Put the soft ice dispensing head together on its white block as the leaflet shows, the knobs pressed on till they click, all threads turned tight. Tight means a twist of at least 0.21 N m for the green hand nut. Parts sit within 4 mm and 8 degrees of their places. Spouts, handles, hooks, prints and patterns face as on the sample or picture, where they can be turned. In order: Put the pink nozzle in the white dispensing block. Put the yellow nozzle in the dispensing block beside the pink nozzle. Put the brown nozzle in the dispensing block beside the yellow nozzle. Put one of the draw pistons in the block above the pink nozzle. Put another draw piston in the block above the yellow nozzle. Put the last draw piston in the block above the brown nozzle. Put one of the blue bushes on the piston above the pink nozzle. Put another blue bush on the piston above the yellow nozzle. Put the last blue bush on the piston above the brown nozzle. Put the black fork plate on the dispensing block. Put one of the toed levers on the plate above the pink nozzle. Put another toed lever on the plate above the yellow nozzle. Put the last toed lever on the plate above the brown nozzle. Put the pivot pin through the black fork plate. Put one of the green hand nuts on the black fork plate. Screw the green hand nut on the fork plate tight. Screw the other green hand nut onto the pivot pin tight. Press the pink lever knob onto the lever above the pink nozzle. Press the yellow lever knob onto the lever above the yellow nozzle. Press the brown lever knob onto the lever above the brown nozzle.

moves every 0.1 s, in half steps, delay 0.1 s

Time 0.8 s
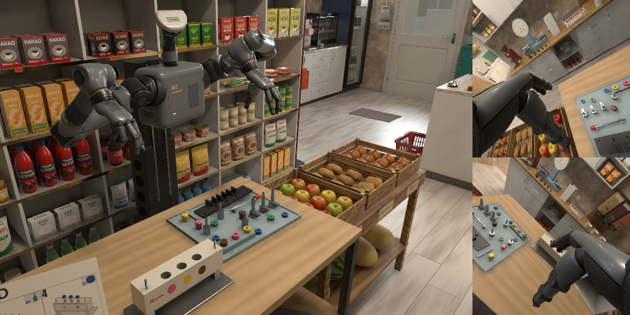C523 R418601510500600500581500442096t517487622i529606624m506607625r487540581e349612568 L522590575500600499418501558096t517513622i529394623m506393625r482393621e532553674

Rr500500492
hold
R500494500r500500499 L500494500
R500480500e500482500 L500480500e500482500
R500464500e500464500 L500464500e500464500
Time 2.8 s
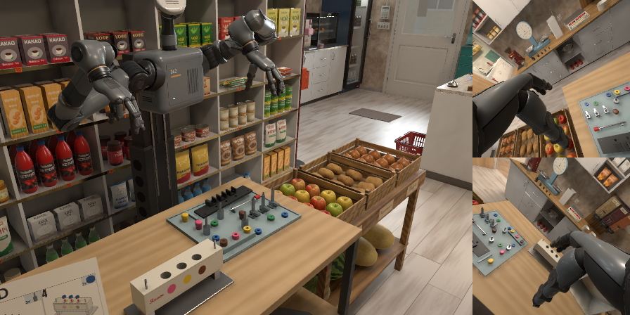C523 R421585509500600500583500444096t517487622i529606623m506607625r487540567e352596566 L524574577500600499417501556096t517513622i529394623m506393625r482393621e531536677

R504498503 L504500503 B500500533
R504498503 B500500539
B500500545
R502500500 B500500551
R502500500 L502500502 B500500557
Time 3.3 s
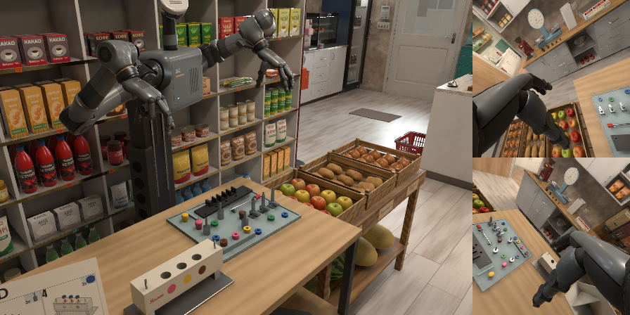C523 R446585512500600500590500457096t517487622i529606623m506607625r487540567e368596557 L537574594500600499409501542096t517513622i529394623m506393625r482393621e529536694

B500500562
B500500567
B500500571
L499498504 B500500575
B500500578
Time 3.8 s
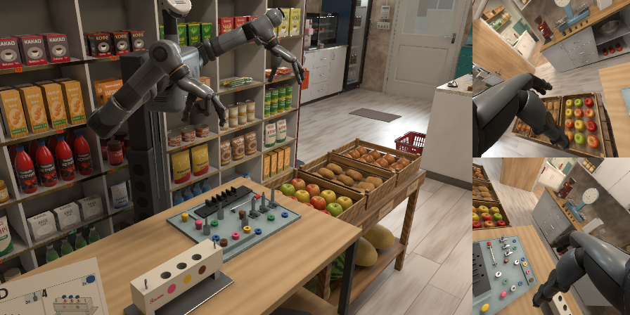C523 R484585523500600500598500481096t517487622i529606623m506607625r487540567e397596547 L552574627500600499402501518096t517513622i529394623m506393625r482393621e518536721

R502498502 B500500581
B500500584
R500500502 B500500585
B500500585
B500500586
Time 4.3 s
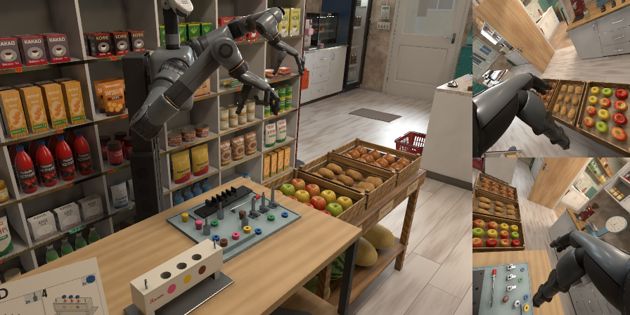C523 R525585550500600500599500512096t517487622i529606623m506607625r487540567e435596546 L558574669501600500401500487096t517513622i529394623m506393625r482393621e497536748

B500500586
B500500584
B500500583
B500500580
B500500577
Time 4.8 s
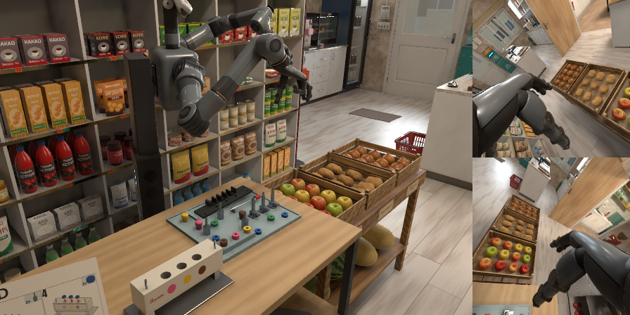C523 R556585588500600500591501542096t517487622i529606623m506607625r487540567e472596557 L550574711501600500410500457096t517513622i529394623m506393625r482393621e468536768

B500500573
B500500569
B500500565
L500500498 B500500560
R498500498 B500500554
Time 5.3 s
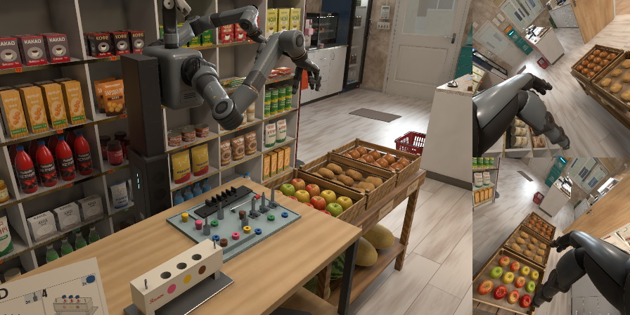C523 R573585628500600500576500565096t517487622i529606623m506607625r487540567e498596573 L533574745501600500425500434096t517513622i529394623m506393625r482393621e441536777

B500500548
B500500541
B500500535
B500500528
R501500496 L500500498 B500500522
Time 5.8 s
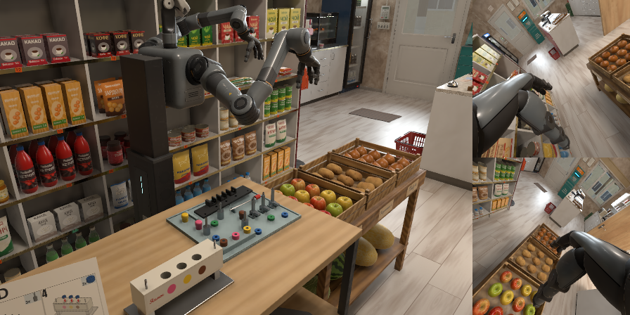C523 R576585649500600500566500575096t517487622i529606623m506607625r487540567e511596586 L522574760501600500434501424096t517513622i529394623m506393625r482393621e425536779

B500500515
L503500496 B500500507
B497500501
L500498498 B488500499
R497498495 B476500499
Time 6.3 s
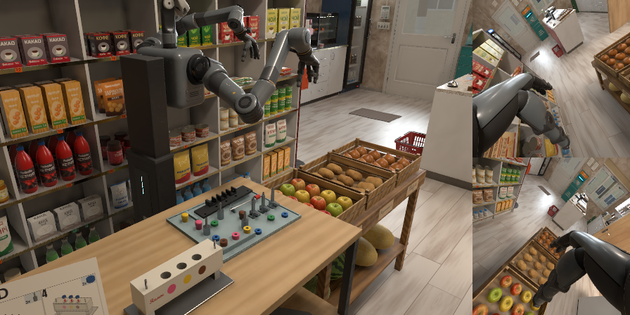C523 R576585651499600499564501576096t517487622i529606623m506607625r487540567e512596587 L519575760500600500436500423096t517513622i529394623m506393625r482393621e421536777

B464500500
B454500500
B446500500
B441500499
B437500500
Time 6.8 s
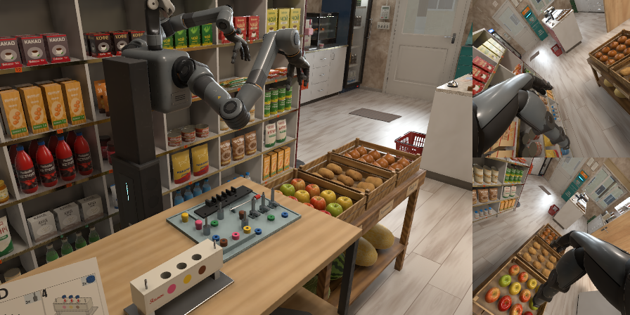C523 R559584631500600500564500576096t517487622i529606623m506607625r487540567e495596567 L502574740501600500436501423096t517513622i529394623m506393625r482393621e404536758

B435500500
B435500500
B439500500
B444500500
B451500500
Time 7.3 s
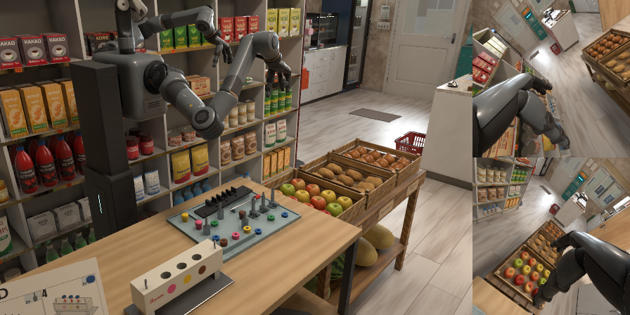C523 R537584604500600500565500576096t517487622i529606623m506607625r487540567e474596541 L480574714501600500436501423096t517513622i529394623m506393625r482393621e383536732

B460500500
B471500500
B483500500
R505502507 B494500499
B499500492
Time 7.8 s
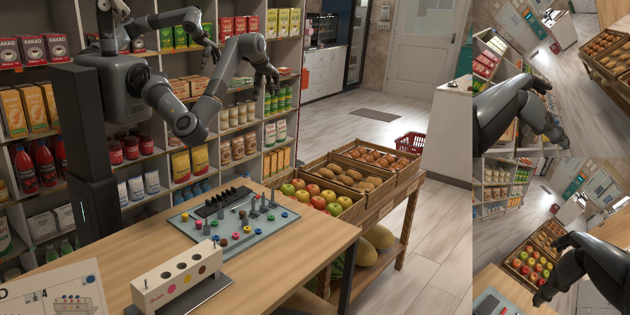C523 R528584593500600500565500576096t517487622i529606623m506607625r487540567e465596531 L472574703501600500436501423096t517513622i529394623m506393625r482393621e374536721

B501500480
L502502500 B501500466
R499500492 L499498492 B500500454
B499500444
R498500491 L499498492 B500500436
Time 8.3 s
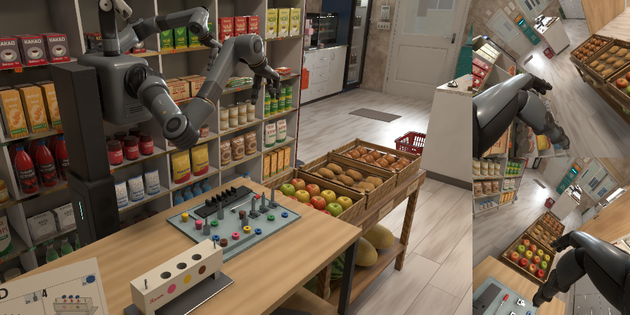C523 R525585570500600500576500565096t517487622i529606623m506607625r487540567e454596519 L486574687501600500425501434096t517513622i529394623m506393625r482393621e389536720

B500500430
L502500502 B500500425
L502500502 B500500422
R498498498 B500500421
B500500423
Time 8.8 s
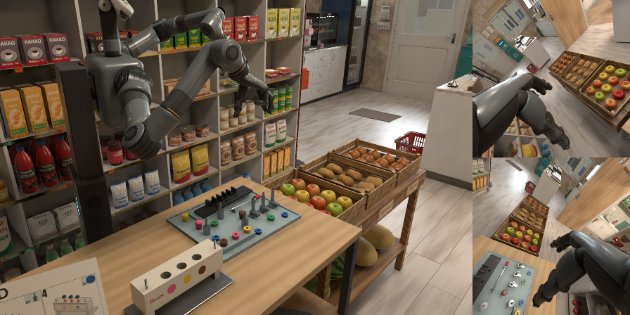C523 R510585533500600500590501544096t517487622i529606623m506607625r487540567e426596500 L502574656501600500411500455096t517513622i529394623m506393625r482393621e419536711

B500500428
B500500433
B500500441
R501500506 B500500450
R501500504 L499500504 B500500461
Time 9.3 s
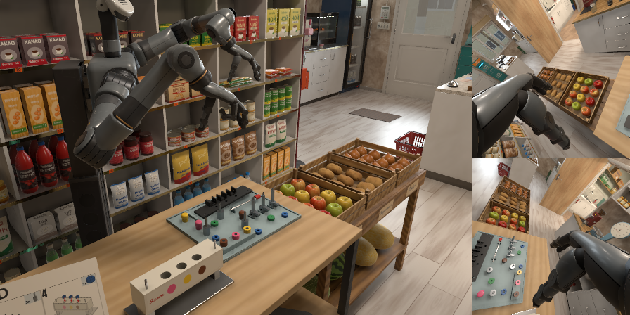C523 R486585500500600500598500520096t517487622i529606623m506607625r487540567e398596491 L510574621501600500402501479096t517513622i529394623m506393625r482393621e442536697

B500500472
B500500485
R503498505 L499500506
L501500506
hold
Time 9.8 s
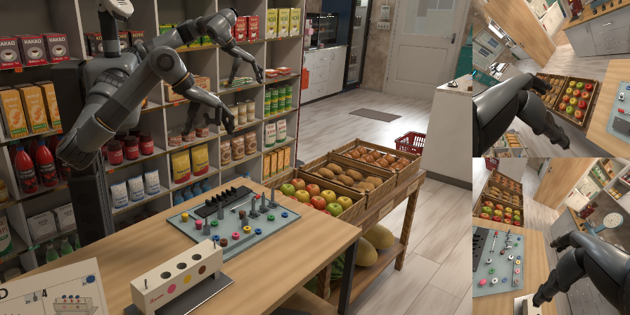C523 R482585496500600500599500516096t517487622i529606623m506607625r487540567e392596489 L510574616501600500401501483096t517513622i529394623m506393625r482393621e446536693

hold
hold
hold
R502506490503506505500t500505501i500496501m500495500
R503512482506514509500t500510502i499490501m500489500
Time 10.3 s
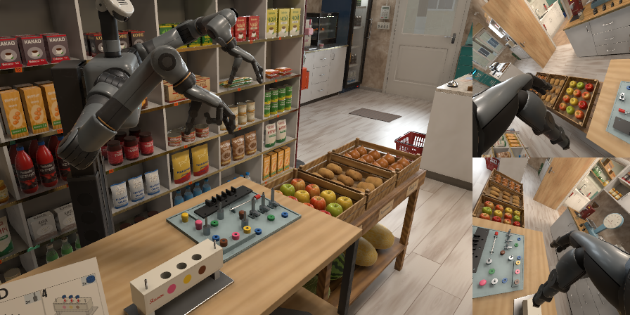C523 R482585495498600501599501515096t517488622i529605624m506606625r487540567e392596489 L510574616501600500401501483096t517513622i529394623m506393625r482393621e446536693

R505518472510520514500t500514502i499488501m500488500
R505524462511524516500t500511501i499488500m500488500
R504526458511528516500t500507500i499489500m500488500
R502526456511530518500i499489500m500488500
R502526456511532518500t500504498i499489500m500488500
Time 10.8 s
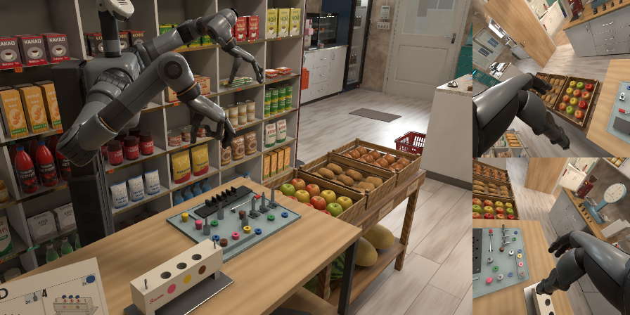C523 R482592485484598515598518490064t517503624i527583625m506584625r487540567e393592488 L510574616501600500401501483096t517513622i529394623m506393625r482393621e446536693

R500526457509532516500t500509500i499489500m500488500
R498526457509532518500t500511500i500495500m500495500
R496526455509532518500t500511500i500495500m500495500
R496524455507532516500t500505500i500499500m500499500
R492524456505532515500t500508499i499492499m500493499r500500499
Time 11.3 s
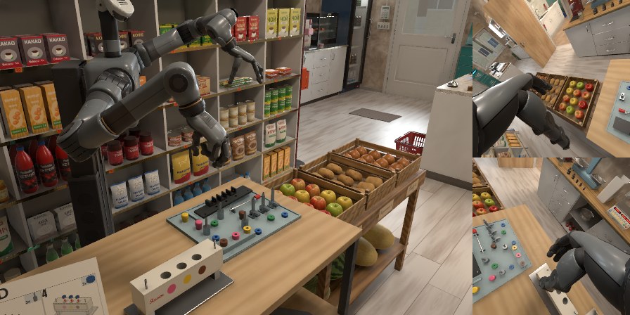C523 R482598474476593528588533466042t517516624i526574625m506574625r487540567e395589487 L510574616501600500401501483096t517513622i529394623m506393625r482393621e446536693

R490524455503532517500t500501500i500499500m500499500r500500499e499474494
R488524455503532517500t500504500i500498500m500498500r500499500e491462492
R486522455503534515500t500501500i500503500m500502500r500500501e493462493
R486520455501534514500
R484520454501534514500
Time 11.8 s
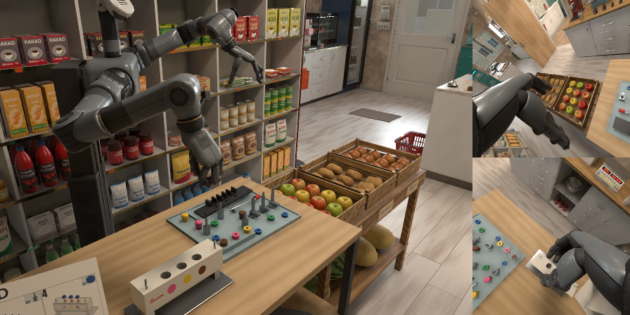C523 R478604462473588540567547443036t517520623i526573625m506573624r487540567e394581485 L510574617501600500401501483096t517513622i529394623m506393625r482393621e446536693

R482520452501534514500
R480518452499534514500
R478516453497534516500
R476514455497534514500
R474512455496534513500
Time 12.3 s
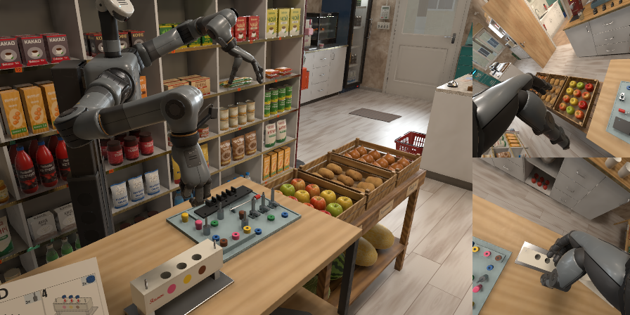C523 R472609450476584548539554425037t517520623i526574625m506573624r487540567e396578485 L510574616501600500401501483096t517513622i529394623m506393625r482393621e446536693

R472510454496534513500
R472508454494534513500
R470508454494534513500
R467506455494534513500
R466502455492534513500
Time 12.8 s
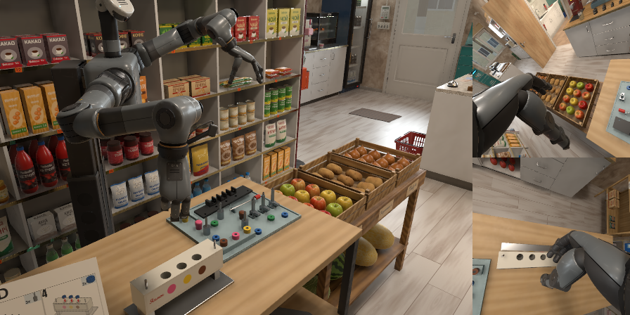C523 R464611436482584551502552415037t517520623i526574625m506573624r487540567e398575485 L510574616501600500401501483096t517513622i529394623m506393625r482393621e446536693

R465502457490534512500
R463498457490534512500e504482501
R463496457490532510500e506482499
R463494459488532510500e504486499
R461492458488534512500e506486501
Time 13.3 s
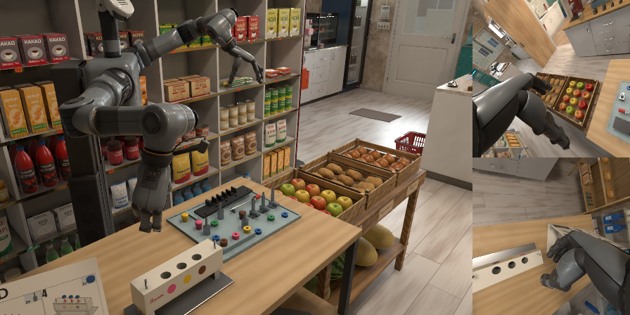C523 R455611425489587548473544414037t517520623i526574625m506573624r487540567e400571485 L510574616501600500401501483096t517513622i529394623m506393625r482393621e446536693

R461488460488534512500e510484502
R461486460486532510500
R458484462484532509500
R459482466484532509500
R465482471486526508500
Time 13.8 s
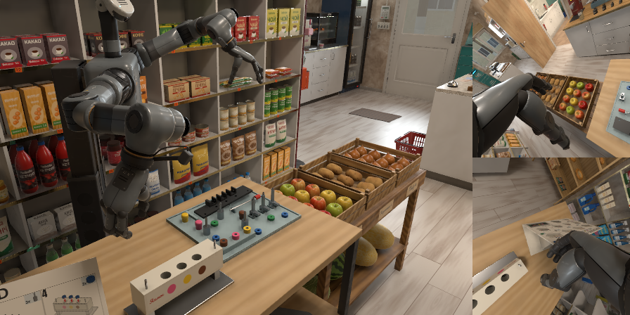C523 R444607414494592539444529423037t517520623i526574625m506573624r487540567e402567485 L510574616501600500401501483096t517513622i529394623m506393625r482393621e446536693

R470482476488522508500
R477486482491516506500
R486490489493512503500
R493496495
hold
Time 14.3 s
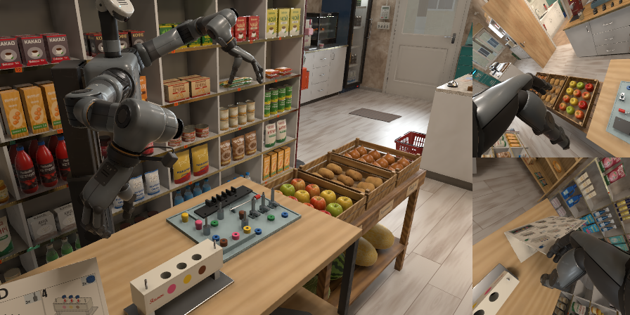C523 R438604410496594533432521429037t517520623i526574625m506573624r487540567e403566485 L510574616501600500401501483096t517513622i529394623m506393625r482393621e446536693

hold
hold
R500478502
R500456500
R500450500
R500456502
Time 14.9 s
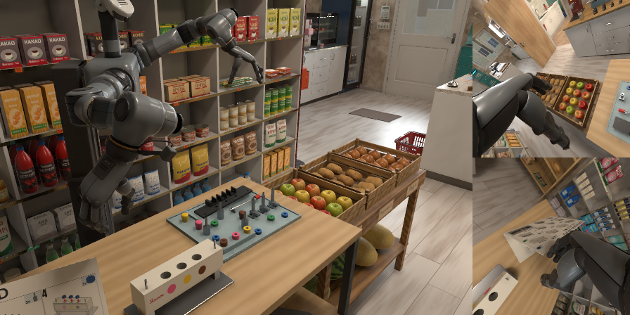C523 R438598410496594533433521429037t517520623i526574625m506573624r487540567e406563486 L510574616501600500401501483096t517513622i529394623m506393625r482393621e446536693

R500474502
hold
R498500500
hold
hold
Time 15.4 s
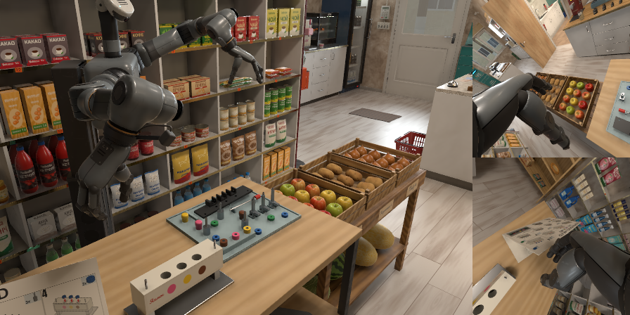C523 R438593410495594533433521429037t517520623i526574625m506573624r487540567e406561486 L510574616501600500401501483096t517513622i529394623m506393625r482393621e446536693

hold
R504502503500498500500
R515506507502490498500
R532514512505478497500
R549520521505468495500
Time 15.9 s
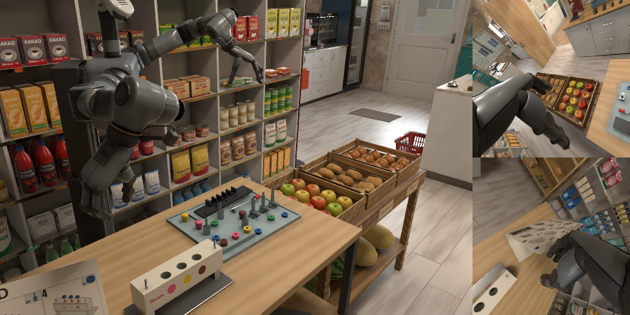C523 R442595411494594534439523424037t517520623i526574625m506573624r487540567e406562486 L510574616501600500401501483096t517513622i529394623m506393625r482393621e446536693

R565526532507458493500
R580528543510448490500
R589528557510440488500e488518498
R597526573509432485500
R602522590507424483500
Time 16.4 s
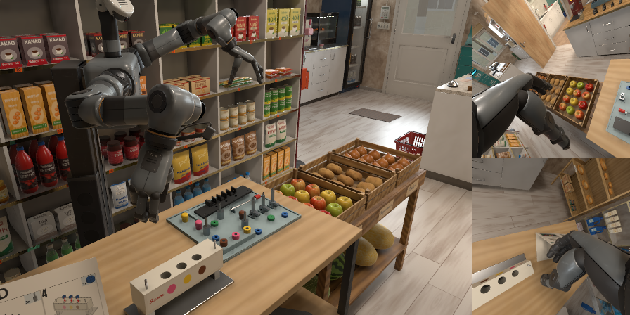C523 R463603424484592536485534407037t517520623i526574625m506573624r487540567e403568485 L510574616501600500401501483096t517513622i529394623m506393625r482393621e446536693

R601514604506420481500
R598506620504418478500
R590498630502418476500
R578488638500418476500
R566478642498420475500
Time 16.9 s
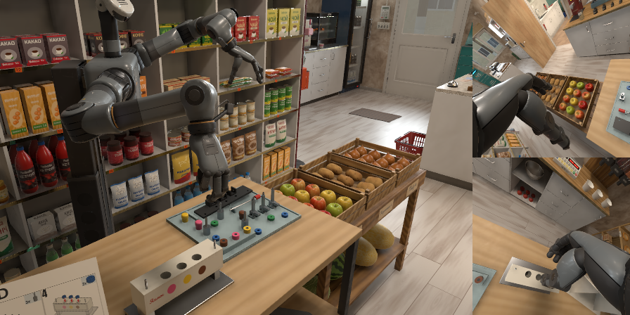C523 R489604456478595522559531426037t517520623i526574625m506573624r487540567e400577485 L510574616501600500401501483096t517513622i529394623m506393625r482393621e446536693

R551474642496424475500e495544505
R536470635494432475500
R526470625493440474500
R514470610492446476500
R507472593493454480500
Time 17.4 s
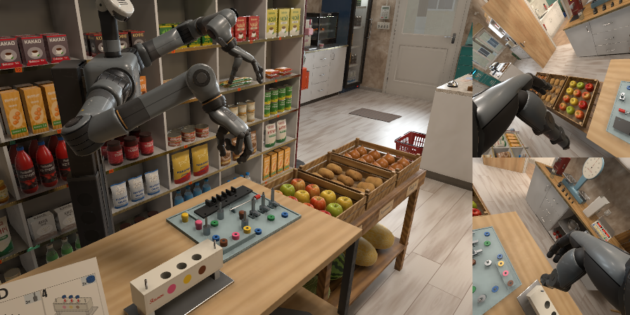C523 R499596493493600503597508478037t517520623i526574625m506573624r487540567e398586486 L510574617501600500401501483096t517513622i529394623m506393625r482393621e446536693

R503478574495466485500
R499484553496476487500
R499490530499486492500
R500496512500494498500
hold
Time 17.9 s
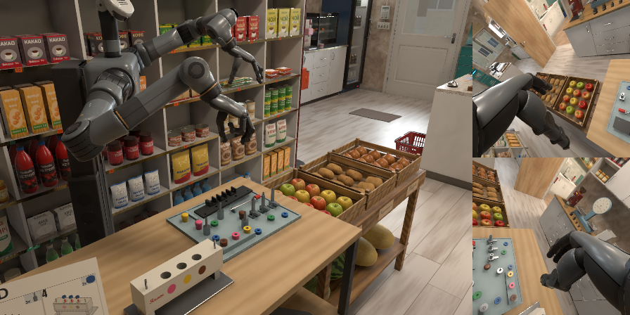C523 R499593502500600500600500494037t517520623i526574625m506573624r487540567e398589487 L510574617501600500401501483096t517513622i529394623m506393625r482393621e446536693

hold
R500522500 L482506501498506502500
R500546500 L462514499495514505500
R498568502 L443522500490522508500
R498586502 L431528500488526510500
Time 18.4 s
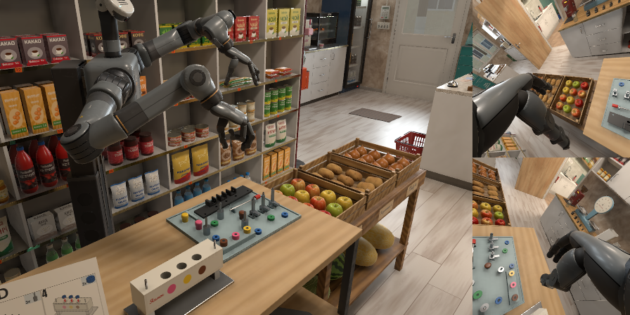C523 R500602502499600500600501494037t517520623i526574625m506573624r487540567e395592488 L503577616497600496400497493096t517513622i529394623m506393625r482393621e445539699

R500596502 L423530500488528510500
R500602500 L419532499488530512500
R500602500 L419532497488532512500
R500604500 L420534495486532512500
R500600500500500498500 L419532497486532512500
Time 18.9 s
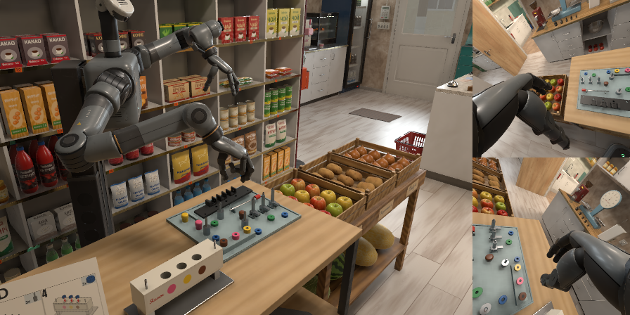C523 R499630502499600500600501494037t517520623i526574625m506573624r487540567e388600491 L481586615486598487403489522096t517513622i529394623m506393625r482393621e438547713

R500600500 L419532497487532514500
R500600500 L421532498488530512500
R502596500 L425530497488528512500
R502584500 L433526498490526510500
R500570500 L445522498492522509500
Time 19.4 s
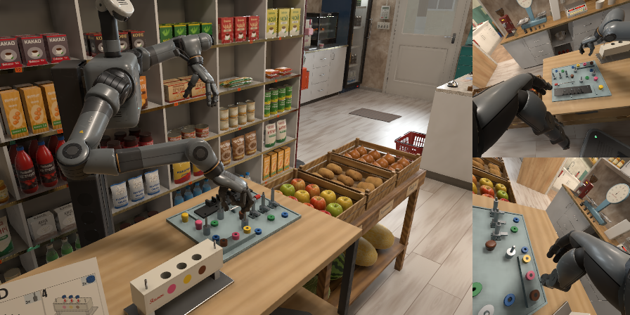C523 R500656502500600500600500494037t517520623i526574625m506573624r487540567e386608496 L460594615472594483414483549096t517513622i529394623m506393625r482393621e432557722

R498552500 L460516499493516507500
R500536500 L470512499495512505500
R500516500 L484506499
R500506500
hold
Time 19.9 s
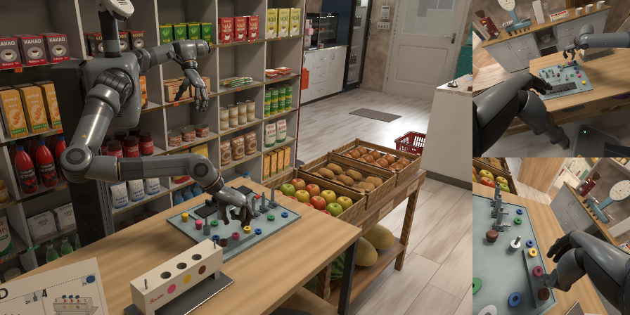C523 R499664502500600500600500494037t517520623i526574625m506573624r487540567e386611498 L453596614467593482420483557096t517513622i529394623m506393625r482393621e430560724

hold
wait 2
R500498502
R500496500
R500498500
hold
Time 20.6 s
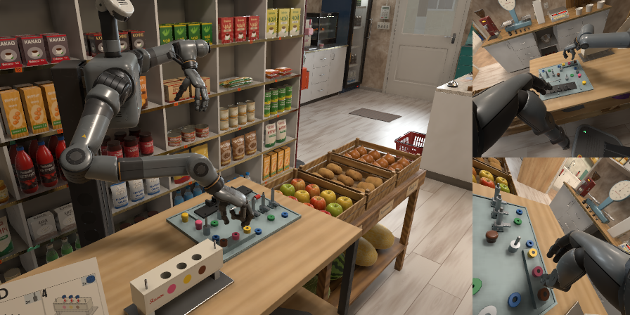C523 R500664502500600500600500494037t517520623i526574625m506573624r487540567e386611498 L453597614467593482420482557096t517513622i529394623m506393625r482393621e430560724

hold
hold
R500516502
R501532504
R504544503
R502550502
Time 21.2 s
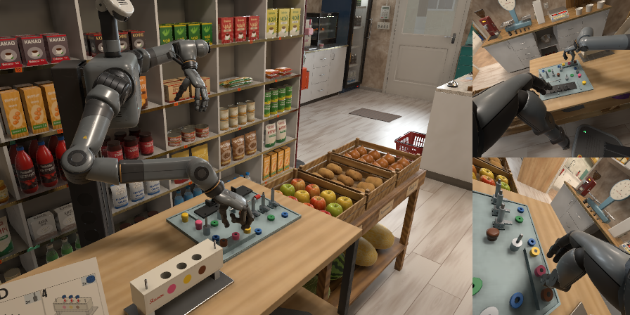C523 R500670503500600500600500494037t517520623i526574625m506573624r487540567e387614500 L453596614467593482420482557096t517513622i529394623m506393625r482393621e430560724

R500542502
R500530500t500503500i500498500m500498500e504506503
R500516500t500505500i500496500m500496500
Ri500496500m500496500
R500502500t500504500i500496500m500496500 L500500500
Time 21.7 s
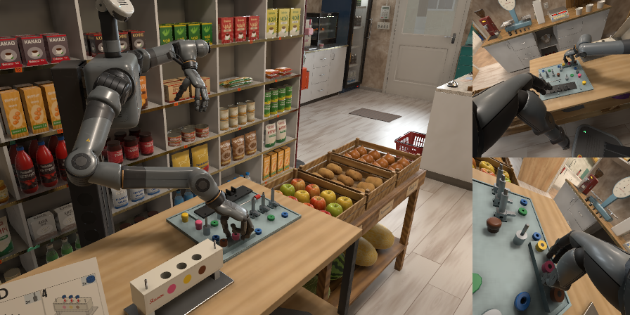C523 R500677503500600500600500494029t517524623i526570624m506570624r487540567e387616501 L453597614467593482420482557096t517513622i529394623m506393625r482393621e430560724

Rt500503500i500496500m500496500
Rt500503500i500496500m500496500
Rt499503500i500496500m500496500
Rt499503500i500495500m500496500
Rt500501500i500498500m500496500
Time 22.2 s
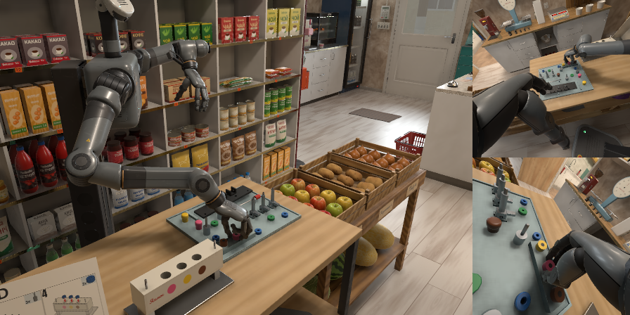C523 R500677503500600500600500494020t516528624i525564625m506563624r487540567e387616501 L453597614467593482420482557096t517513622i529394623m506393625r482393621e430560724

Rt500499500i500501500m500495500
Rt501505499i500498499m500499499r500500499
R498500500t501511497i500495498m500498498r500500497
R498502500i500495499
Rt501510498i500495499m500497499r500500497
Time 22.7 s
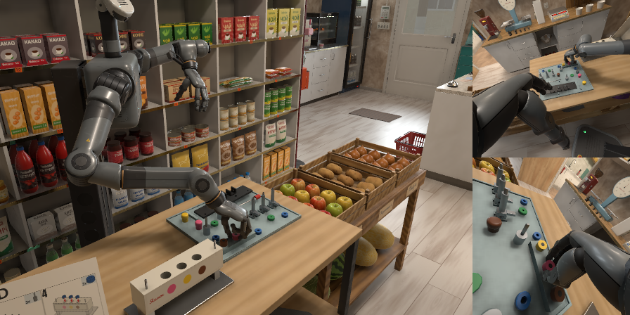C523 R500677503500600500600500494018t517529623i525564624m506563624r487540564e387616501 L453597614467593482420482557096t517513622i529394623m506393625r482393621e430560724

Rt501510498i500494499m500496499r500500497
Rr500500497
Rt501511497i499493498m500495498r500500497
R500488500r500500497
R500466500
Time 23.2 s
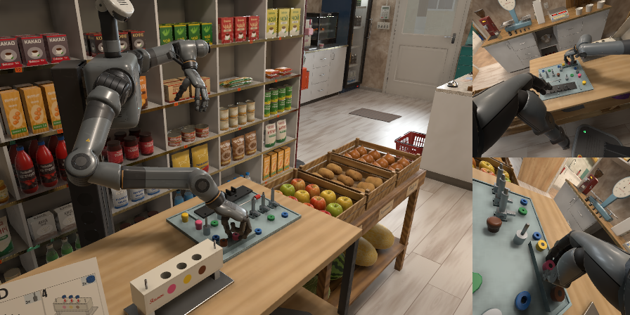C523 R500676503500600500600500494017t516529623i525564625m506563624r487540560e387615501 L453597614467593482420482557096t517513622i529394623m506393625r482393621e430560724

R494440491500506502500t501512497r500501497
R484420477500516502500
R471420460500522500500m500495498
R460428442498526500500t502514496i499492498m500494498r500501499
R452442428500528500500t502515496
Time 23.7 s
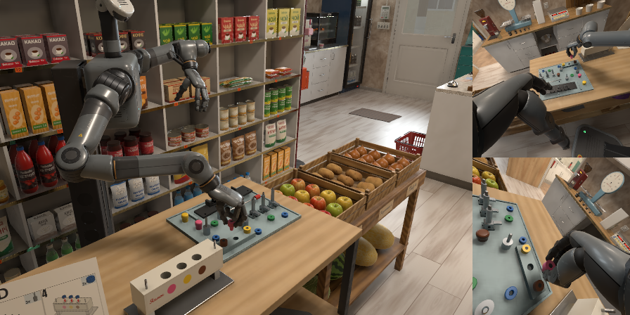C523 R493656493500600499597500477017t516529623i525564625m506562624r487542557e380610498 L453597614467593482420482557096t517513622i529394623m506393625r482393621e430560724

R447454421500530500500r500501499
R444466415500530500500
R443472412500530500500
R443478412500530502500
R443482412498528502500
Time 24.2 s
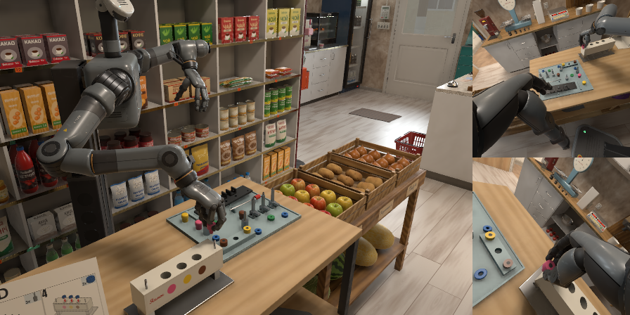C523 R479648472500600500588500453017t516530623i525564625m506563624r486542556e369607500 L453597614467593482420482557096t517513622i529394623m506393625r482393621e430560724

R441488412498528500500
R441494412500530500500
R441496412500530500500e482492507
R443500412498528502500e485492503
R448506419498526502500e491498504
